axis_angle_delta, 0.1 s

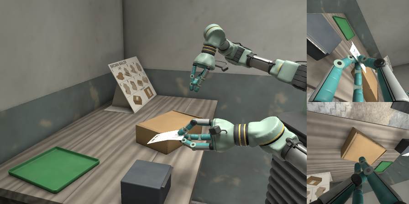R 485 -312 1029, 33 18 -93, 65 67 36, 24, tips 0 33 130, 7 8 154, -15 8 155. L 626 63 973, 85 -49 -20, 17 -10 98, 0, tips 0 9 147, 5 -3 147, -7 -3 146. Base. Camera 789 738 1286, -10 -95 -29, -99 11 0

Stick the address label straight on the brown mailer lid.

right position: 2.5 -0.4 -0.8; rotation: -0.37 -0.83 -0.42 0.2; gripper: 2.5; thumb: 0.0 0.0 -0.1; index: 0.5 0.4 0.1; middle: -0.1 0.0 0.0
left position: -1.7 -7.7 0.6; rotation: 0.15 0.21 -0.97 4.6; thumb: 0.0 -0.9 -0.5; index: -1.2 0.7 -0.7; middle: 1.0 0.6 -0.6
base: 0.0 0.0 0.0
